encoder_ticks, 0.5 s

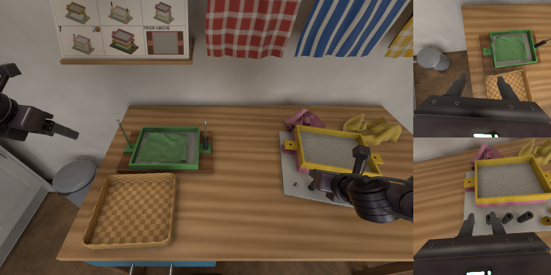R joints 81 102 -99 142 -38 -43 -60, 425 -345 116, 69 -14 -71, -20 -98 0, 35. L joints 134 88 -110 113 -84 9 -74, 466 383 255, 42 -17 -89, -23 -97 8, 69. Torso joints 685. Base. Head 0 47. Camera 133 0 596, 68 0 -73, 0 -100 0
2969,3206,918,3658,1614,1557,1369,35,3572,3050,795,3337,1089,2150,1201,69,685,0,0,2048,2048,2582

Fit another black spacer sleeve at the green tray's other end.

2957,3250,843,3636,1749,1570,1243,35,3572,3049,795,3337,1089,2150,1201,69,685,0,0,2048,2048,2583
